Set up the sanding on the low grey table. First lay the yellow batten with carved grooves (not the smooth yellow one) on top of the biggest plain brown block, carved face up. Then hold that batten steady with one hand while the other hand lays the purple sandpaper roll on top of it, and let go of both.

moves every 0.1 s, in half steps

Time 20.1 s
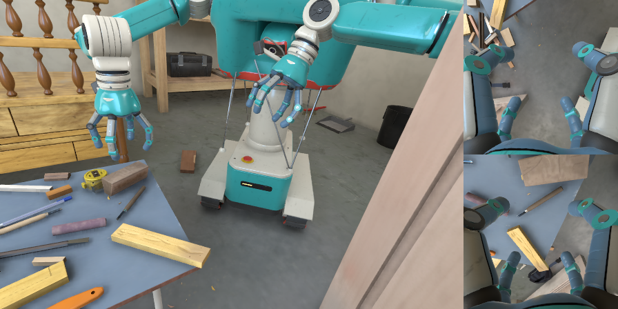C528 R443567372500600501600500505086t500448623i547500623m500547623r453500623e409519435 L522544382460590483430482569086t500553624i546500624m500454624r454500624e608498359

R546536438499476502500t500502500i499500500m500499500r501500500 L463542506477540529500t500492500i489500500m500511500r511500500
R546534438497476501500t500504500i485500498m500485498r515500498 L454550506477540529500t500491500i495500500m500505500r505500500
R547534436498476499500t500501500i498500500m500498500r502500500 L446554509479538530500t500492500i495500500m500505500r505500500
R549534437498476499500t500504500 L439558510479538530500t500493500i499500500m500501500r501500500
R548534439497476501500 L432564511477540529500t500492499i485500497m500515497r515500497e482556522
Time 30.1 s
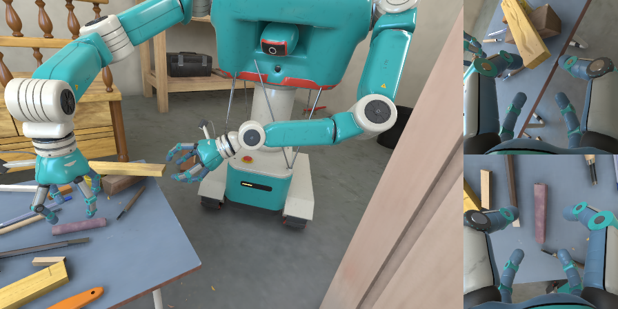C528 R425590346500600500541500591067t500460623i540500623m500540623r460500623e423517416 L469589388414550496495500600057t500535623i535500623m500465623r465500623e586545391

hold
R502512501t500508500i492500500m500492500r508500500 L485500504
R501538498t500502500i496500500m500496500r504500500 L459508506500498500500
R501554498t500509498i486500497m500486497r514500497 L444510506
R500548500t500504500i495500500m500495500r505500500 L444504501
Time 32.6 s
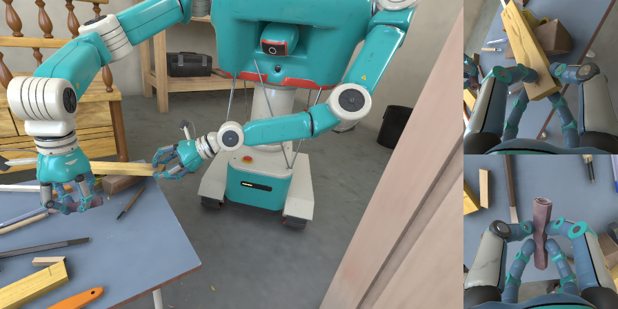C528 R425590347500600500542500591019t500484623i515500622m500516622r484500622e422517417 L456590388414550495494500600032t500522623i514500619m500477622r484500620e572541394

R517432564501514498500
R522462591501518498500e439500579
R525484602501522498500
R527496607501524498500 L500498500
R528500605501524498500
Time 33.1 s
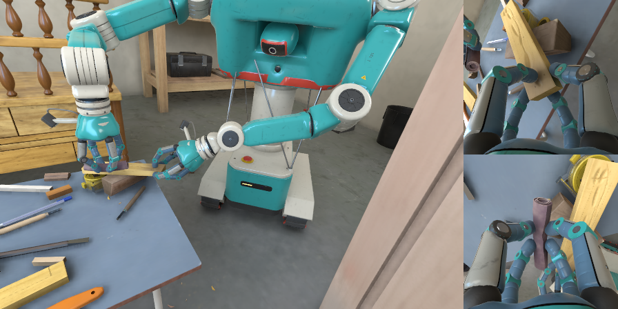C528 R432580373500600499559501581019t500484623i515500622m500516622r484500622e406515437 L456591388414550495494500600032t500522623i514500619m500477622r484500620e572541395

R525504593501520498500
R519510570501516498500
R512510544501510498500
hold
hold
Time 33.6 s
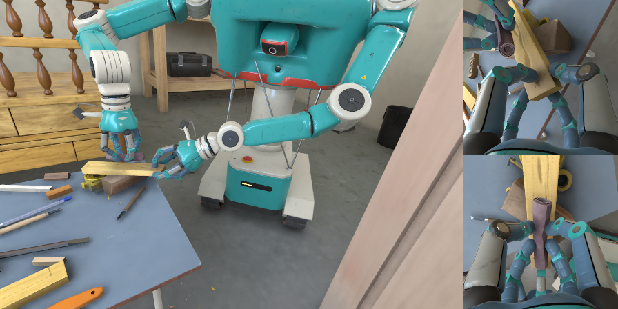C528 R435582386500600499567500574019t500484623i515500622m500516622r484500622e401515449 L456591388414550495494500600032t500522623i514500619m500477622r484500620e572541394

hold
hold
R500508500502502501500
R500520500500504500500 Lt500490496m500514495r504499499
R500520500500506500500
R500514500
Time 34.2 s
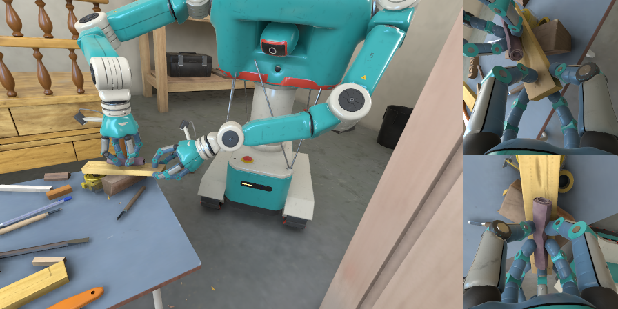C528 R435585386500600500569500573019t500484623i515500622m500516622r484500622e402517448 L456591388414550495494500600032t500522623i514500619m500477623r483500621e572541394

R501506498
hold
Li498499500m500514494r505499498
hold
Rt500509496i489500495r512500495
Rt500505498i494500497m500493497r507500497
Rt500497499i503500499m500503499r498500499
Rt500491500i510500501m500509501r491500501
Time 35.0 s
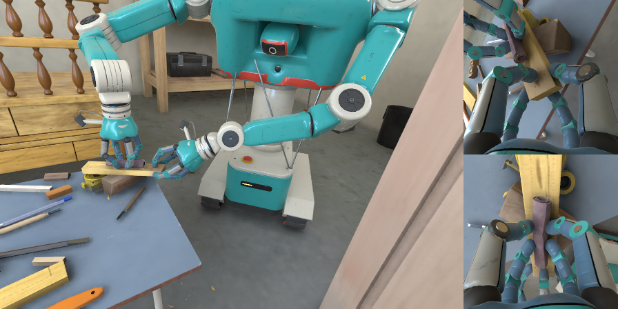C528 R435587386500600500570500572021t500482623i516500622m500517622r483500622e402517448 L456591388414550495494500600032t500522623i514500620m500477623r484500621e572541395

Rt500491500i510500501m500510501r491500501 Lt500491496i499499499m500513494r504499498
Rt500492500i510500501m500509501r491500501
Rt500497500i505500500m500504500r496500500
Ri501500500m500501500r499500500
R500492500t500501500
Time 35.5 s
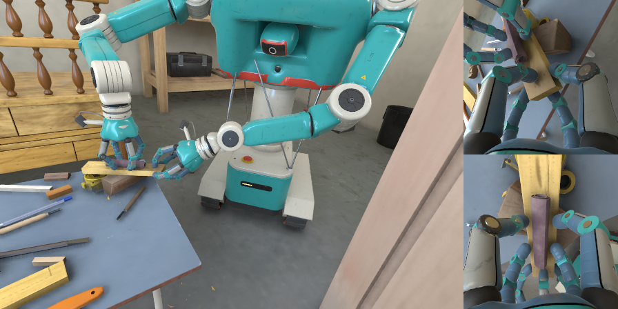C528 R435587386500600500570500572040t500473623i526500623m500526623r474500623e402517448 L456591388414550495494500600032t500522623i514500620m500477622r484500621e572541395

R499472502
R499448502
R499426502
R500414500500502500500
R499416502
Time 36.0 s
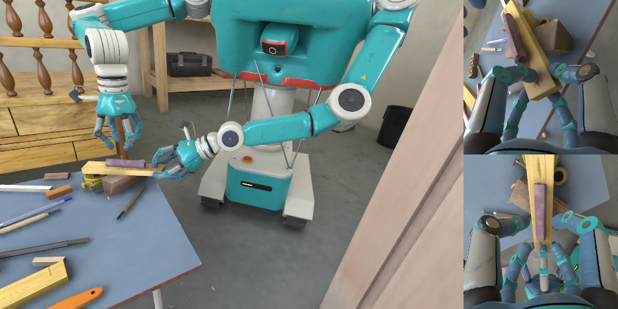C528 R435570386500600500570500571039t500474623i526500623m500526623r474500623e399510448 L456591388414550495494500600032t500522623i514500620m500477622r484500621e572541394

R501430503500500500500
R502460501
R500486500
hold
Lt500490495i498499499m500514494r504499498
Lt500492497i499499500m500511496r503499499
Lt500497499m500504499r501500500
Lt500501500i501500500m500499500r499500500
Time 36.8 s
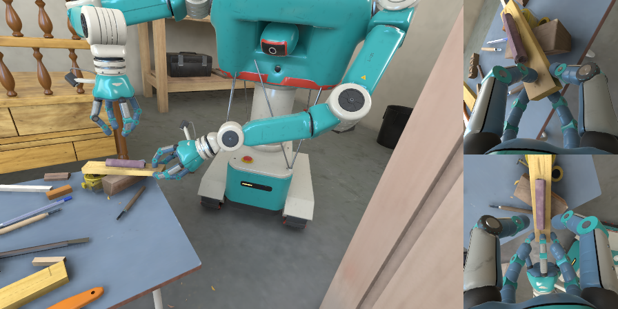C528 R435563386500600500570500571039t500474623i526500623m500526623r474500623e398506448 L456591388414550495494500600033t500523623i514500620m500476623r483500621e572541395

Lt500502500i502500500m500498500r498500500
Lt500503500i504500500m500497500r497500500
Lt500504500i505500501m500496500r496500500
Lt500509500i514500502m500490500r487500501
Li514500502m500493500r487500501
Li513500502r489500501
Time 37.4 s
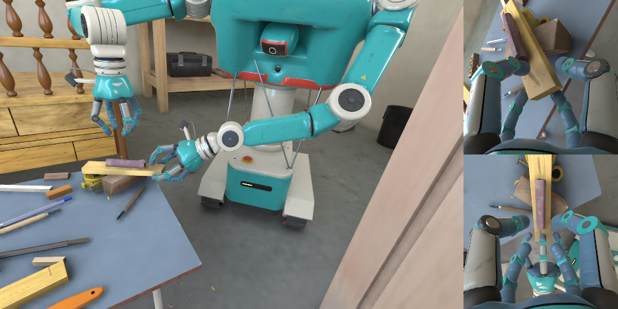C528 R435563386500600500570500571039t500474623i526500623m500526623r474500623e398506448 L456591388414550495494500600051t500532623i527500622m500468623r471500622e572541394

Lm500498500r494500501
L504496502i505500501r497500501
L523496503
L546496503
L567484504r499500500
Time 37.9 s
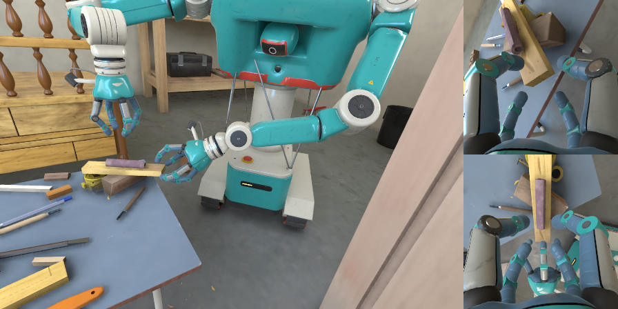C528 R435563386500600500570500571039t500474623i526500623m500526623r474500623e398506448 L463590389414550495494500600053t500533623i533500623m500467623r467500623e578543394

L578468505
L572460504
L555458505
L530472502
L511490501
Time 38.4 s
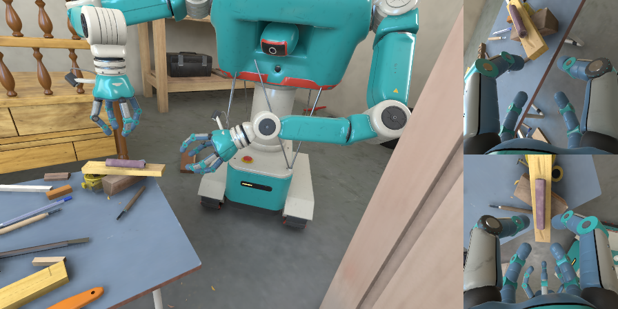C528 R435563386500600500570500571039t500474623i526500623m500526623r474500623e398506448 L478582389414550495494500600053t500533623i533500623m500467623r466500623e596547391

hold
hold
hold
hold
hold
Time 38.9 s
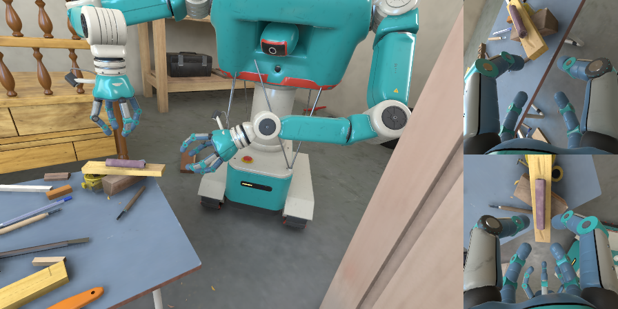C528 R435563386500600500570500571039t500474623i526500623m500526623r474500623e398506448 L478582389414550495494500600053t500533623i533500623m500467623r466500623e596547391

hold
hold
hold
hold
hold
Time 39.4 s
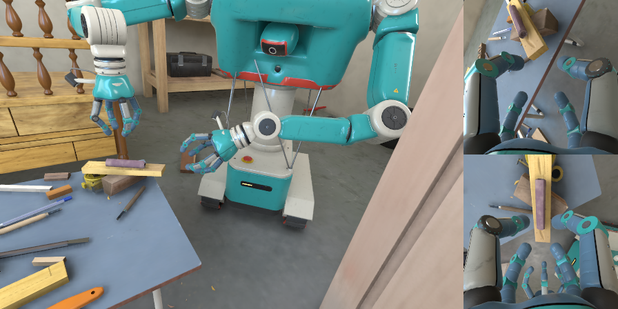C528 R435563386500600500570500571039t500474623i526500623m500526623r474500623e398506448 L478582389414550495494500600053t500533623i533500623m500467623r466500623e596547391

done
